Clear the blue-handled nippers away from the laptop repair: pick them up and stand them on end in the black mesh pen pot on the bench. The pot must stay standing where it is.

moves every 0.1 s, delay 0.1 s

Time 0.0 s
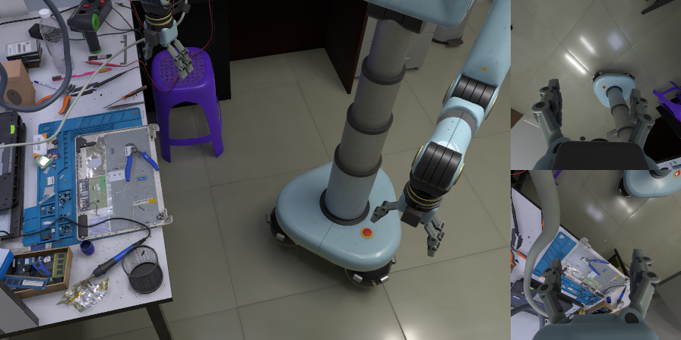C553 R442716503500600500585500448104e475658575 L577717374500600500415500553104e617684439

hold
R500500496500504500500
R499500488500509500500
R498499481500514500500
R497499476500518500500
R496500475500520500500
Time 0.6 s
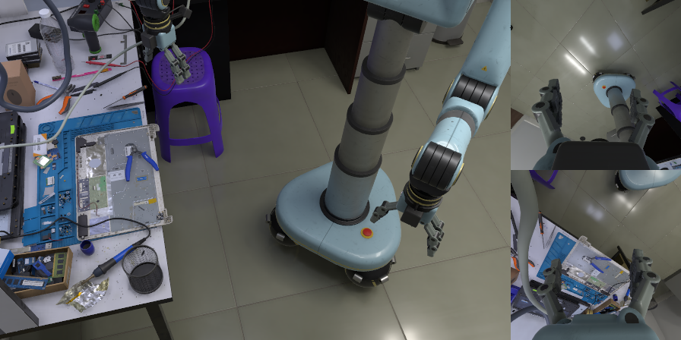C553 R441716496500600500575500434104e478665567 L577717374500600500415500553104e617684439

R495500475500521500500
R494500477500520501500
R494500477500520501500
R493500478500520500500
R493499478500521500500
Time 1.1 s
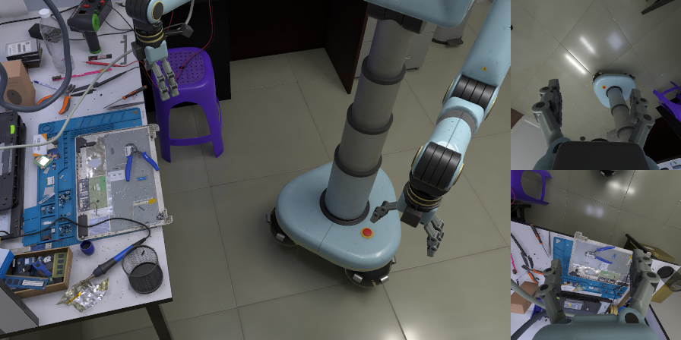C553 R437717484500600500546500411104e481674550 L577717374500600500415500553104e617684439

R493499479500520500500
R493500480500520501500
R492500481500520501500
R492499482500520501500
R492499483500520500500
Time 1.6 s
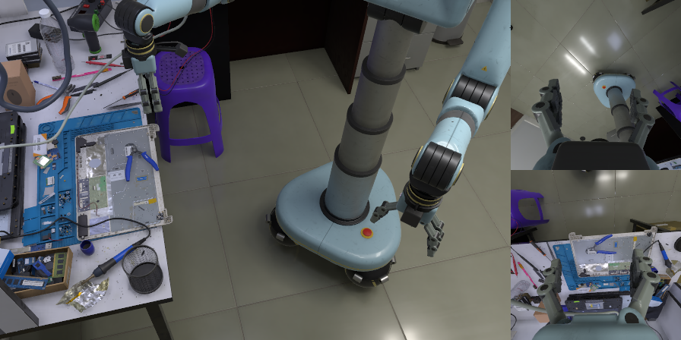C553 R433717474500600500512500401104e481675536 L577717374500600500415500553104e617684439

R492500483500520500500
R492500484500521500500
R492499484500521501500
R492499486500520501500
R493499486499520501500
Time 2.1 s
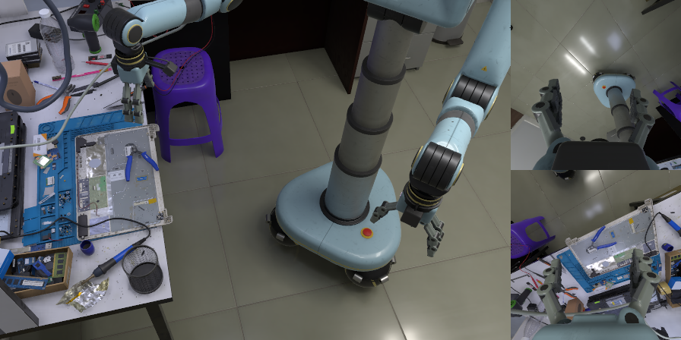C553 R429717466500600501476501403104e481673525 L577717374500600500415500553104e617684439

R493500487499520500500
R493500488500520500500
R493499489500520500500
R493499489500520501500
R493499491500520501500
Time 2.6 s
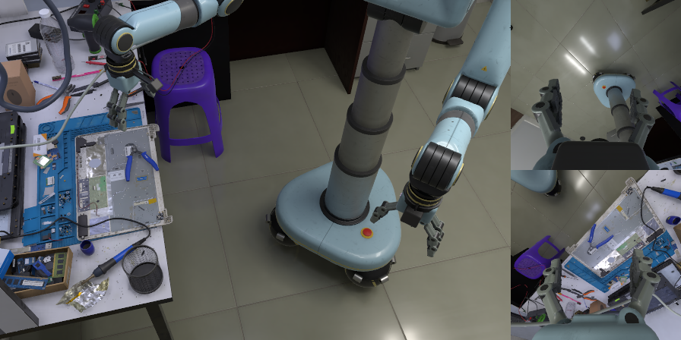C553 R425717460501600500443501418104e480670517 L577717374500600500415500553104e617684439

R494499491500520501500
R495499492500520500500
R496499493499520500500
R496499494499520501500
R496500496500520501500
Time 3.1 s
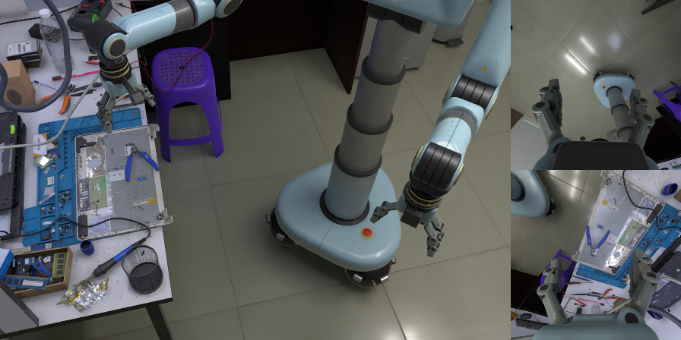C553 R423717456500600500418500443104e479667512 L577717374500600500415500553104e617684439

R498500497500518500500
R499499498500514500500
R500499499500509500500
hold
hold
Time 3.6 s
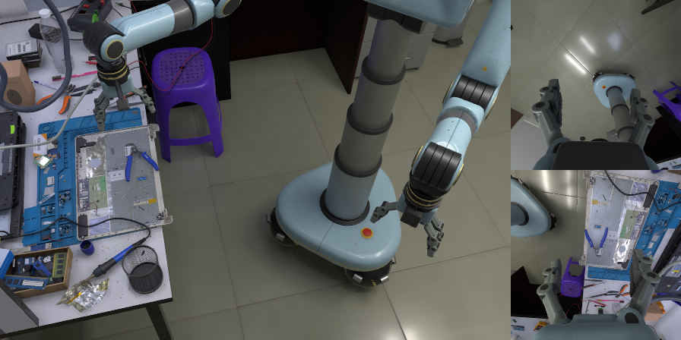C553 R422717455500600500407500462104e479666510 L577717374500600500415500553104e617684439

hold
R500501500 L501501500
R500505500e500506500 L501505501e500506500
R500511500e500512500 L500511501e500512500
R501518500e500519501 L500517501e500519500
R500522500e500522501 L500521500e500521500
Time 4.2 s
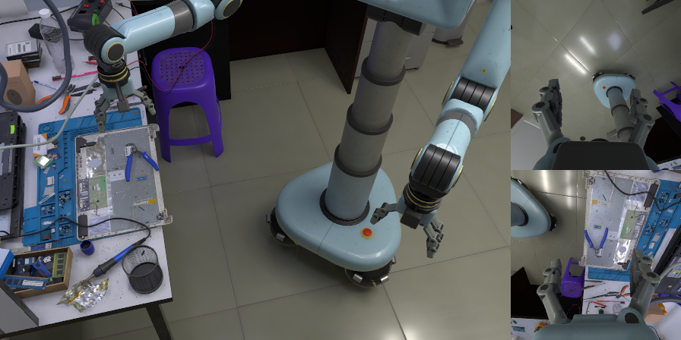C553 R422720455500600500408500462104e479670510 L577720374500600500415500553104e617688439

R500527501e501524501 L500527500e501524501
R500527501e500524500 L500528500e501524501
R500524500e500524500 L500525501e500523501
R501522500e500523500 L501521501e500523500
R501521500e500523500 L501521500e500522500
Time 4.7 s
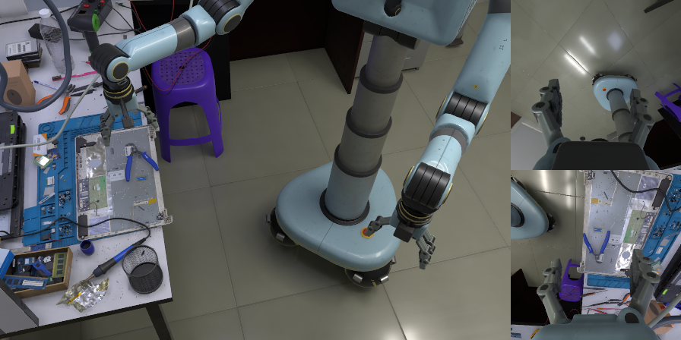C553 R422733455500600500408500462104e479682510 L577733374500600500415500553104e617700439

R501522501e500523501 L501522500e500522500
R500521500e499522500 L500522500e500522500
R500520500e499522500 L500520500e499522500
R500520500e499523500 L500520500e499522499
R500522501e499524501 L500522501e500523500
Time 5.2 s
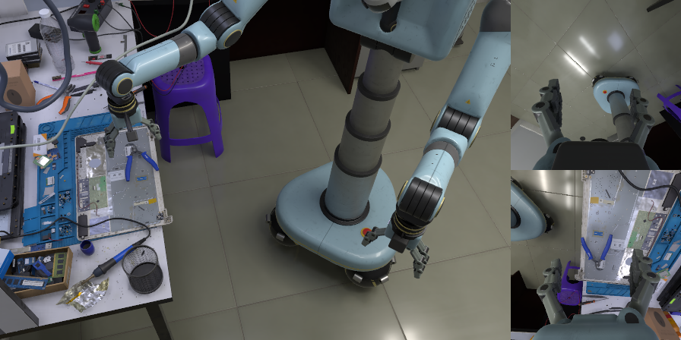C553 R422744455500600500408500462104e479693510 L577744374500600500415500553104e617711439

R500523501e499524501 L500523501e500523500
R500522500e499523500 L500522501e500523500
R500520500e499523500 L500520500e500522499
R500520500e499523501 L501521500e500523499
R500521501e499524501 L500521500e500523499
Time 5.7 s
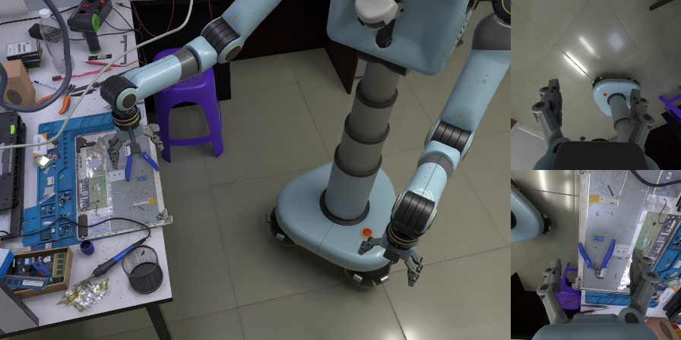C553 R422755455500600500408500462104e479705511 L577755374500600500415500553104e617723439

R500522501e499524501 L500522500e500523499
R500521500e499524501 L500521500e499523499
R500518500e499524501 L501518500e499523499
R500513500e498522501 L500513500e499521498
R500507500e498513501 L500507500e499513498
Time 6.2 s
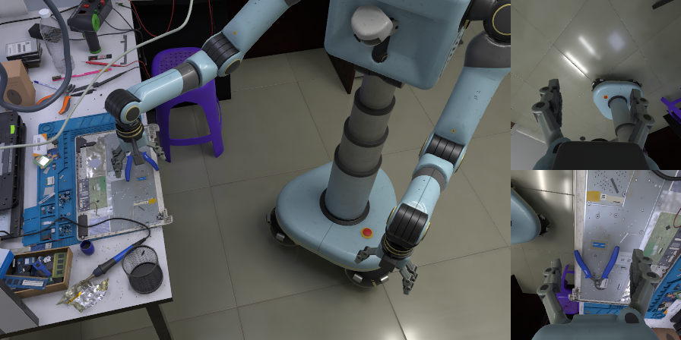C553 R422766455500600500408500462104e478717511 L577766374500600500415500553104e617734439

hold
hold
hold
hold
hold
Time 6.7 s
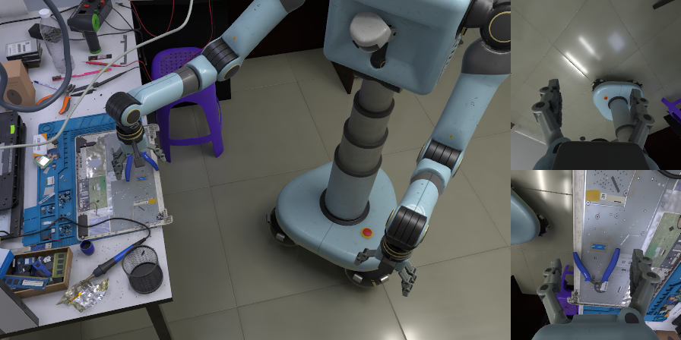C553 R422767455500600500408500462104e478718511 L577767374500600500415500553104e617735438

R500506501
R499512501500501500500
R499515501
R500513500
R500510500
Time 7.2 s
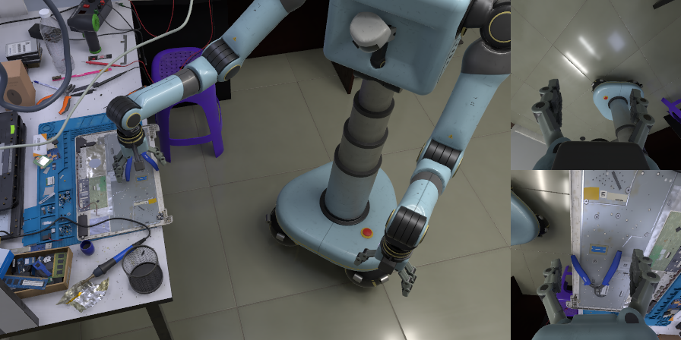C553 R421771455500600500407500463104e479718511 L577767374500600500415500553104e617735438

R500506500
R500503500
hold
hold
R500499500500500500460
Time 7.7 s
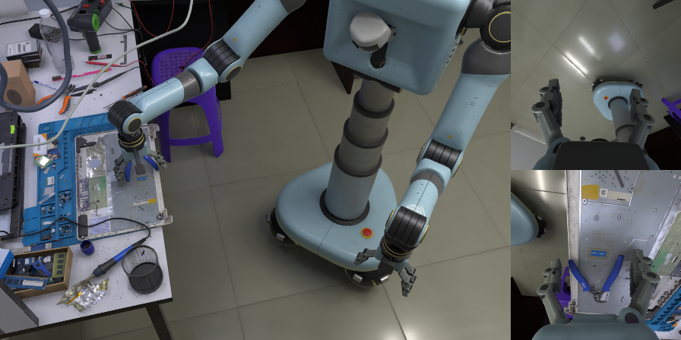C553 R421774455500600500407500463104e479719510 L577767374500600500415500553104e617735438

R500499500500500500460
R500499500500500500460
R500500501500500500460
R500500501500500500467
hold
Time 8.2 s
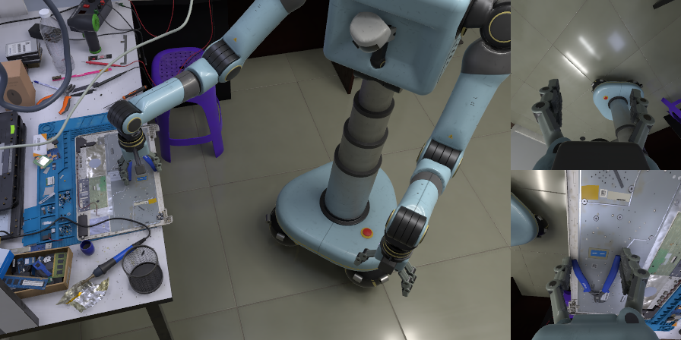C553 R421773455500600500407500463067e479719510 L577767374500600500415500553104e617735438

hold
hold
hold
hold
R501492499
R502482497499501500500
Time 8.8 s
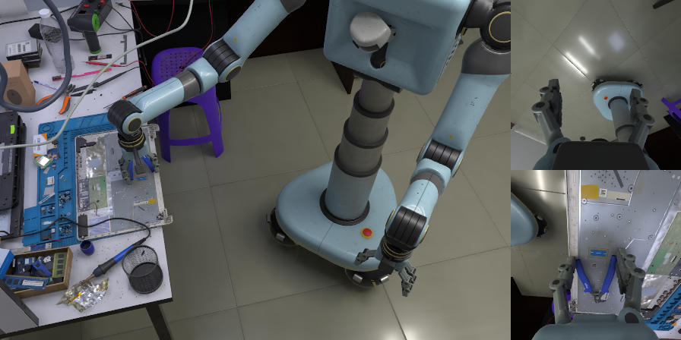C553 R421773455500600500407500462066e479719510 L577767374500600500415500553104e617736438

R501472492493502500500 L500499500
R502469489487504499500
R503467484483505498500
R504466480482505497500
R505466477481505498500
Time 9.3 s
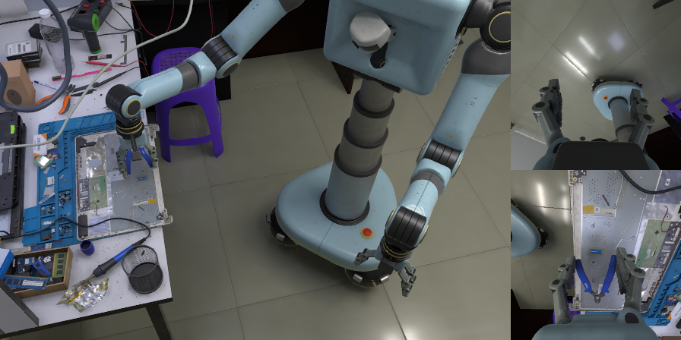C553 R422759450501598482405495468066e476718517 L577767374500600500415500553104e617735438

R505466476481506498500
R505468474480506498500
R505468472480505498500
R506470470480505498500
R506471470481506498500
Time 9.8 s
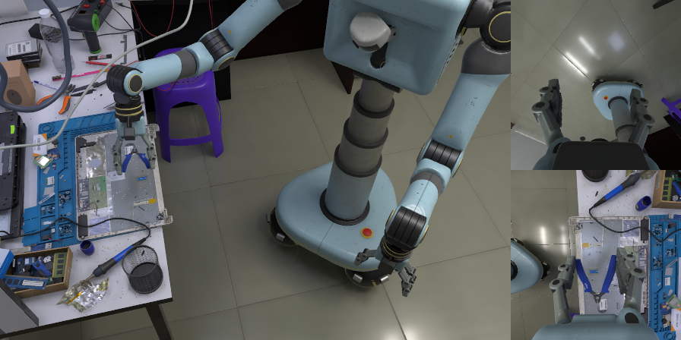C553 R425743437500587451403489480066e474718522 L577767374500600500415500553104e617735438

R506472469481506498500
R506473468480505498500
R506474467480505498500
R506476467480506498500
R507477466481506498500
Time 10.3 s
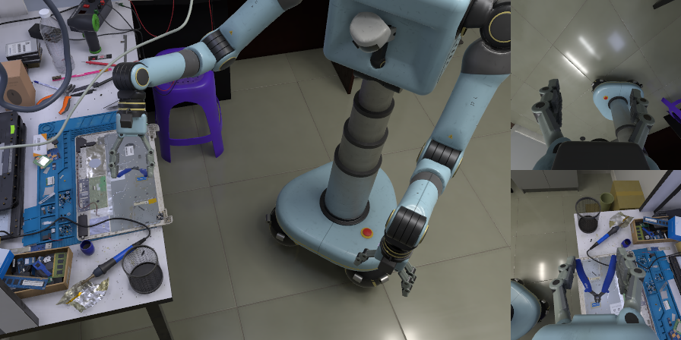C553 R428730421497567425401488493066e476720521 L577767374500600500415500553104e617735438

R507479465481506498500
R507480464481506499500
R507482464480506499500
R507484463480506499500
R507487463481506498500
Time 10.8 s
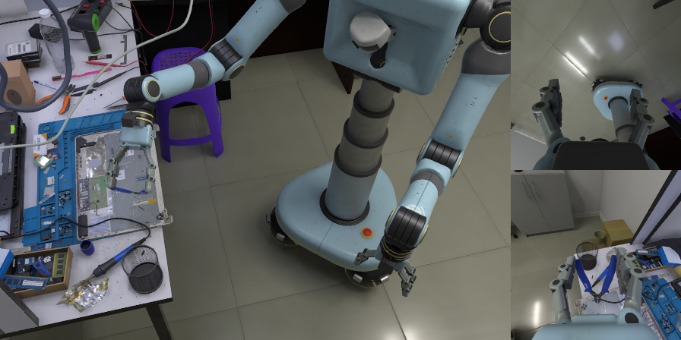C553 R431720402490539408401491506066e483724514 L577767374500600500415500553104e617735438

R508490462481506498500
R508493462481506498500
R508498465482505499500
R506502469484505499500
R505508477489504499500
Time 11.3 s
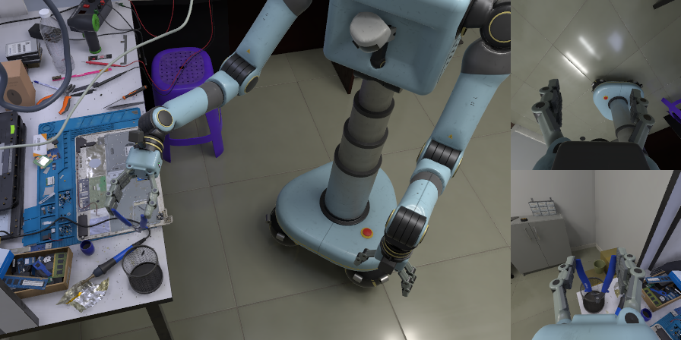C553 R434716384483508402402498517066e493725502 L577767374500600500415500553104e617735438

R503511485494503499500
R502508493
hold
hold
hold
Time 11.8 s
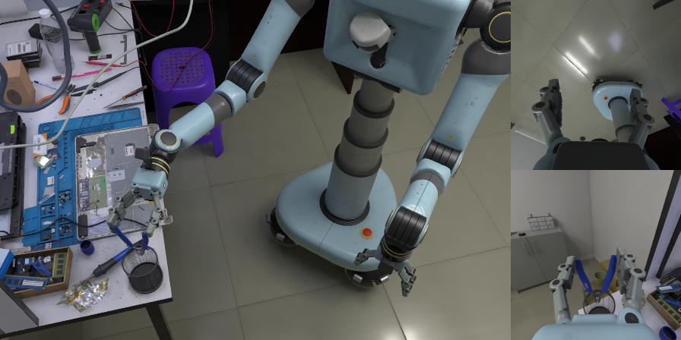C553 R435720378479500402402500521066e495725498 L577767374500600500415500553104e617735438

R499507499
R499516497499500500500
R499526496
R499533496
R499536498500499501500
